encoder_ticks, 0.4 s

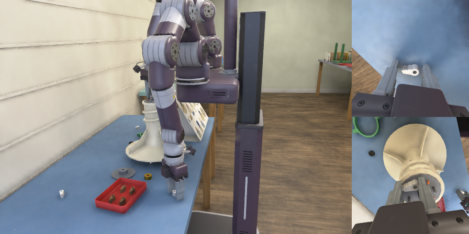R joints -41 11 31 115 0 23 144, 288 10 289, 1 1 -100, -98 22 0, 31. L joints 80 38 83 76 0 -17 -31, 89 350 15, 0 -1 -100, 76 -65 1, 46. Torso joints 772. Base. Camera -159 1135 548, 28 -92 -29, -96 -28 -4
1581,2169,2400,3356,2051,2309,3681,31,2956,2483,2994,2916,2049,1854,1699,46,772,0,0,2048

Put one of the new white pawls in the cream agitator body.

1582,2170,2401,3356,2050,2307,3681,42,2956,2481,2994,2918,2049,1855,1699,6,772,0,0,2048
